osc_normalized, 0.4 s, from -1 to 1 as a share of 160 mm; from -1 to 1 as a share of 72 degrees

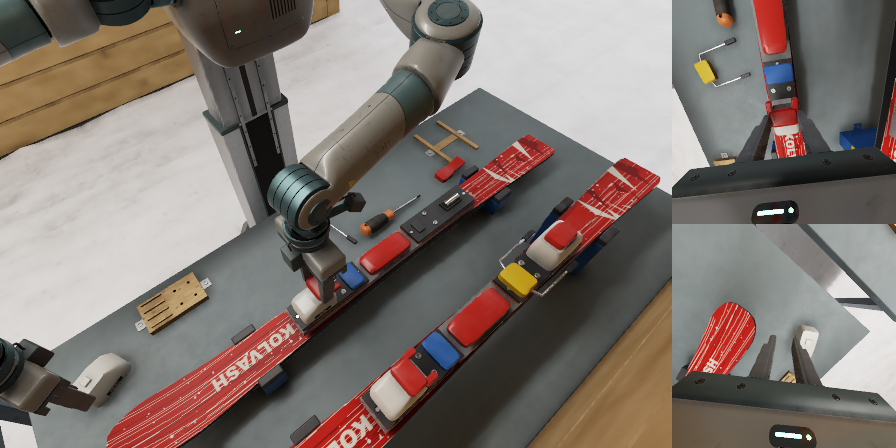R 448 -643 145, 0 0 -100, -87 -49 0, 29. L 545 -213 159, 0 0 -100, 100 0 0, 48. Base. Camera 833 -361 801, -48 33 -81, 62 78 -4

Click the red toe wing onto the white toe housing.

[0.000, 0.000, 0.000, 0.000, 0.000, 0.000, 0.54, 0.002, 0.002, -0.052, 0.001, 0.004, 0.000, 0.40, 0.000, 0.000, 0.000]
